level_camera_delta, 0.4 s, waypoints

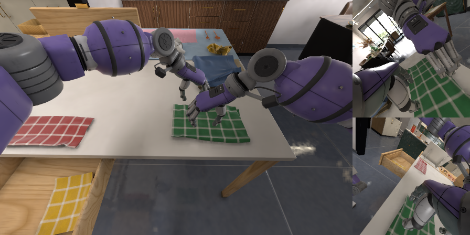R 93 351 272, 0 100 0, -100 0 4, 50, tips 15 14 124, 21 79 125, 4 80 126, -12 80 121. L 64 349 392, 4 100 3, -100 4 -3, 49, tips 15 -15 124, 21 -79 126, 4 -79 126, -13 -80 122. Base. Head 0 50. Camera 1252, 0 77 64, 100 0 0

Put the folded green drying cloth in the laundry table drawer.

R500500500500500500501t500500500i500500500m500500500r500500500 L500500500500500500501t500500500i500500500m500500500r500500500 B506460500 E501499
